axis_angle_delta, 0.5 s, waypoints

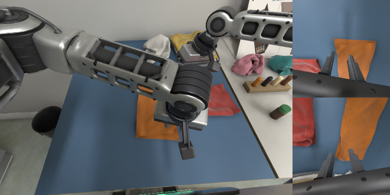R 475 -167 160, 7 30 -95, -32 91 26, 36. L 276 -104 161, 14 -8 -99, 33 94 -3, 32. Base. Head -5 55. Camera 112 -7 545, 57 -5 -82, -9 -100 0

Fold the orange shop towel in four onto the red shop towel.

right position: -5.7 -0.2 -0.2; rotation: -0.10 -0.28 0.95 25.5; gripper: 4.0
left position: 0.8 5.6 -0.8; rotation: -0.05 -0.06 -1.00 25.9; gripper: 3.4
base: 0.0 0.0 0.0
